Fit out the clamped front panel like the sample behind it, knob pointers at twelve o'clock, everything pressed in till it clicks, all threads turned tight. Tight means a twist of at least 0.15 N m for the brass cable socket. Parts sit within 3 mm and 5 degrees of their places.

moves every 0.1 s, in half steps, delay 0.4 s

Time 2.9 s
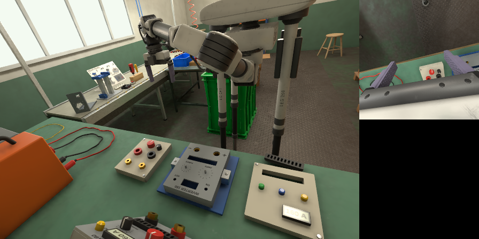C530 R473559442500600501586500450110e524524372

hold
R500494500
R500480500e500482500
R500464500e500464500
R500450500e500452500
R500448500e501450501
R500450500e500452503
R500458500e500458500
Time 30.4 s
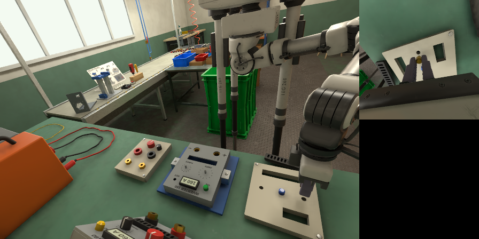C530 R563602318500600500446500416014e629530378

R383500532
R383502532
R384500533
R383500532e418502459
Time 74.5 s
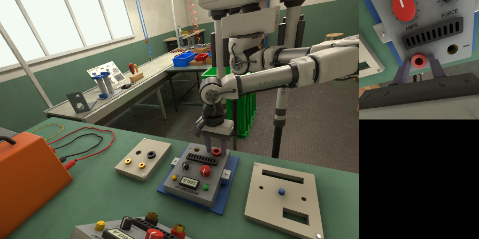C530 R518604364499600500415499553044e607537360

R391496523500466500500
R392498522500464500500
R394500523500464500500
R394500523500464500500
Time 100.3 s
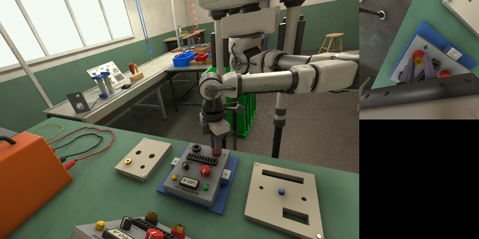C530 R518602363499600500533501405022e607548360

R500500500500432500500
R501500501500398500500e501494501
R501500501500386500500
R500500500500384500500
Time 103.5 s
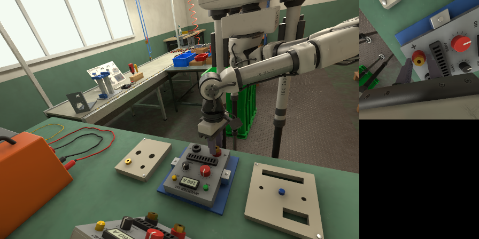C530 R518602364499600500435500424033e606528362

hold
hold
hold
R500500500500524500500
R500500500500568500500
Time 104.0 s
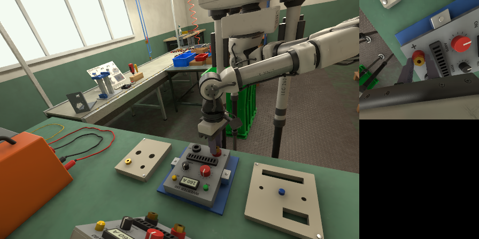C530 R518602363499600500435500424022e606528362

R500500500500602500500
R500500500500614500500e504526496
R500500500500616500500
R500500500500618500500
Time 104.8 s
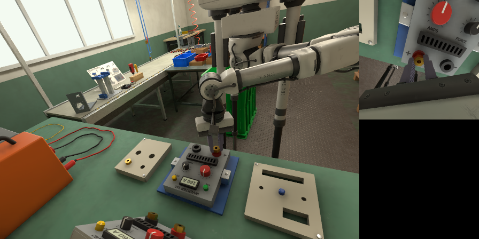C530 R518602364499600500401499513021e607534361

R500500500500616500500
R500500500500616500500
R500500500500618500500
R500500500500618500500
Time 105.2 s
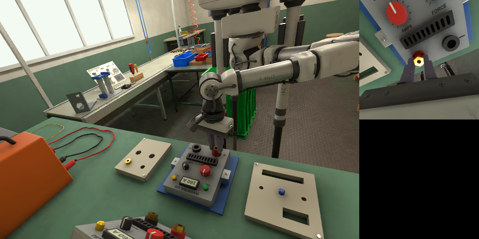C530 R518602363499600501433499574021e607536361

R500500500500616500500e504520498
R500500500500616500500
R499500501500616500500
R499500501500616500500
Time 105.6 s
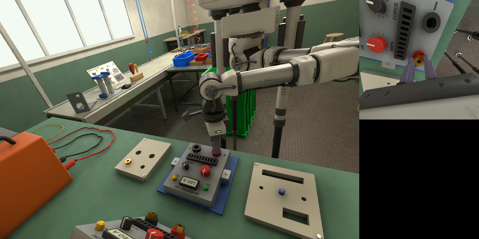C530 R518602363500600500507500600021e607539360

R499500501500618500500
R500500500500618500500
R500500500500616500500
R500500500500616500500
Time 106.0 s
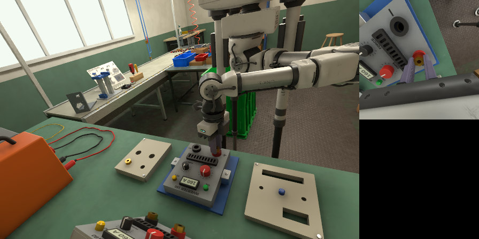C530 R518603363500600500583500556021e607543360

R499500501500616500500
R499500501500618500500e501516499
R499500501500616500500
R500500500500616500500
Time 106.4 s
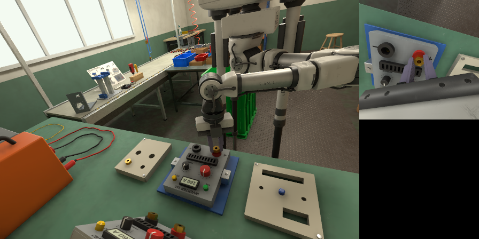C530 R518603363500600500599500489021e607545360

R500500500500592500500
R500500500500550500500
R500500500500516500500
hold
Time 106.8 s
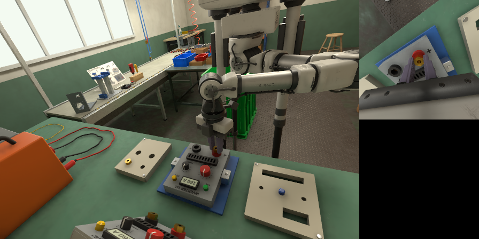C530 R518603363500600500561500421021e607547359

hold
R500500500500500500512
hold
hold
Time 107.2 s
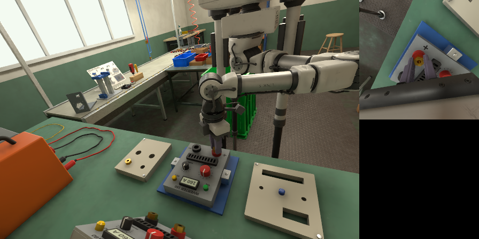C530 R518603363499600500533500405021e607548359

hold
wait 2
R500500500500492500500
R500500500500454500500
R500500500500414500500
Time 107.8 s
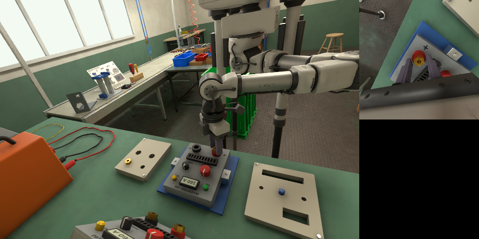C530 R518603363499600500533500405033e607548360

R500500500500390500500e500496500
R500500500500384500500
R500500500500384500500
R500500500500384500500
R500500500501384501500
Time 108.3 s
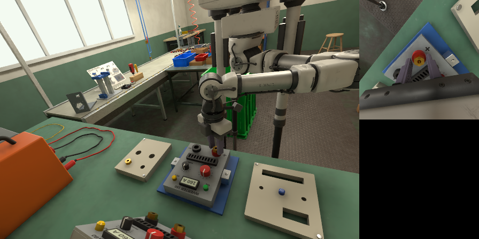C530 R518603363500600500566500425033e607547360

R500500500501382501500
R501500501500382500500e504494501
R501500501500384500500
R500500500500384500500
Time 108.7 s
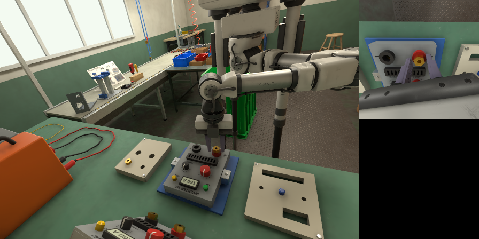C530 R518603363500600500600500495033e607545360

R500500500500384500500
R500500500500384500500
R500500500500384500500
R500500500500382500500
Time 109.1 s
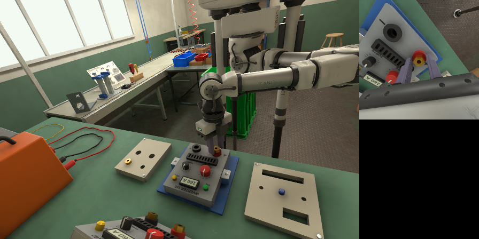C530 R518603364499600500579500561033e608544360

R500500500500384500500
R500500500500384500500e499490501
R500500500500384500500
R500500500500382500500
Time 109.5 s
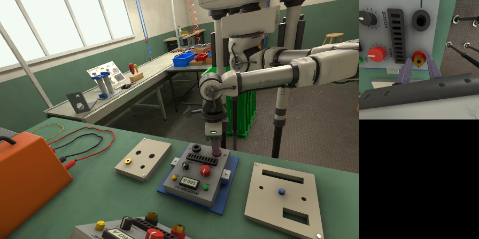C530 R518603363500600500501500600033e607540360

R500498500500384500500
R500500500500384500500
R500500500500384500500
R500500500500384500500e499488501
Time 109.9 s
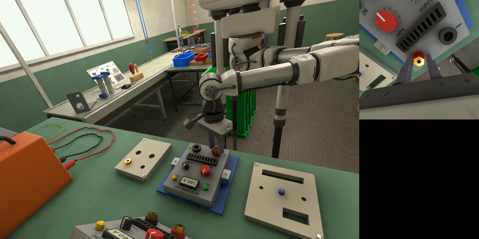C530 R518603364500600500436499577033e607538360

R500500500500384500500
R500500500500382500500
R500500500500390500500
R500500500500428500500
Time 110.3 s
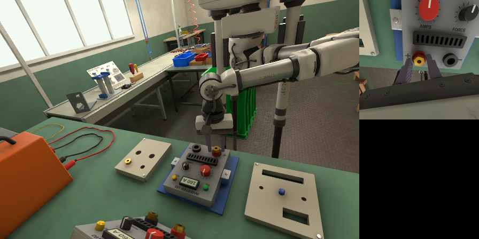C530 R518603363499600500400499497033e607533361

R500500500500470500500
hold
R500500500500500500467
R500500500
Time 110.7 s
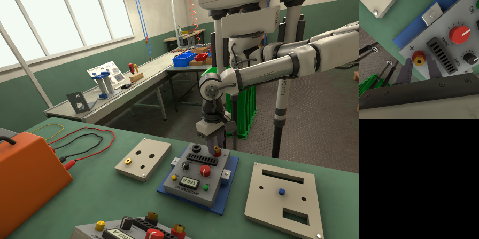C530 R518603364499600500425500433033e607530362

hold
hold
hold
hold
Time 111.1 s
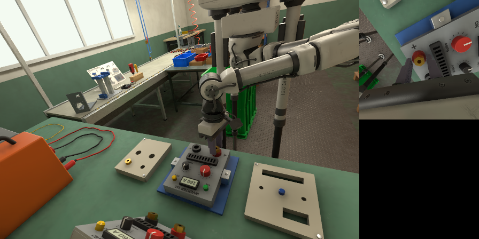C530 R518603364499600500435500424033e606529362

R500500500500508500500
R500500500500546500500
R500500500500586500500
R500500500500610500500
R500500500500616500500e504526496
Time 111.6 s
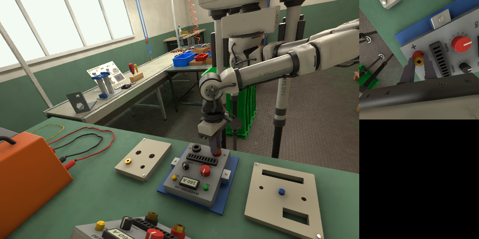C530 R518603363499600500435500424021e606529362

R500500500500616500500
R500500500500616500500
R500500500500616500500
R500500500500618500500
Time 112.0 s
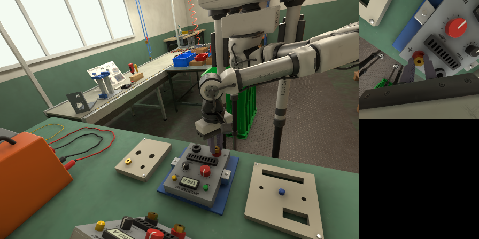C530 R518603363499600500407500463021e607531361

R500500500500618500500
R500500500500616500500e500522497
R500500500500616500500
R500500500500616500500
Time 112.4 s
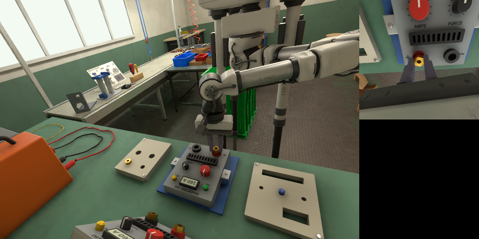C530 R518603363500600500409499541021e607536361

R500500500500618500500
R500500500500616500500
R500500500500616500500
R500500500500616500500
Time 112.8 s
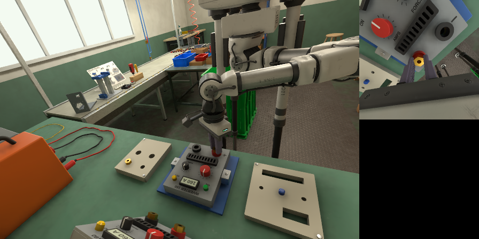C530 R518603363500600500467500594021e607539360

R500500500500618500500e501518499
R500500500500618500500
R500500500500616500500
R500500500500616500500
